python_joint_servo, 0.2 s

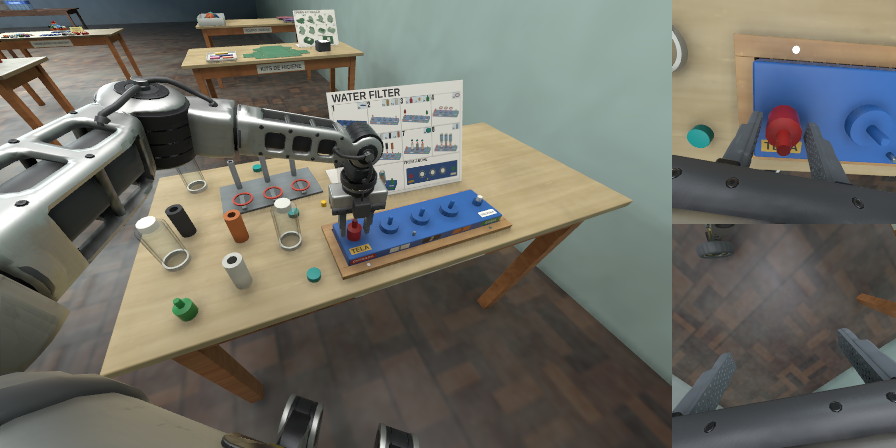R joints 138 90 -119 112 -83 107 -72, 330 -430 228, 1 0 -100, 100 9 1, 110. L joints 91 21 -105 82 -87 76 86, 489 74 65, 0 0 -100, 43 -91 0, 46. Torso joints 350. Base. Head 15 46. Camera 118 21 464, 67 18 -72, 26 -97 0
right.servo_j([2.406, 1.573, -2.082, 1.954, -1.445, 1.864, -1.256])
right.gripper.move(0.110)
left.servo_j([1.589, 0.361, -1.831, 1.433, -1.517, 1.318, 1.502])
left.gripper.move(0.046)
torso.move(0.350)
base.move(0.000, 0.000, 0.000)
head.move(0.259, 0.800)

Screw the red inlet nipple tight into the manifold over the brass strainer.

left.servo_j([1.587, 0.361, -1.830, 1.427, -1.509, 1.319, 1.948])
head.move(0.258, 0.799)
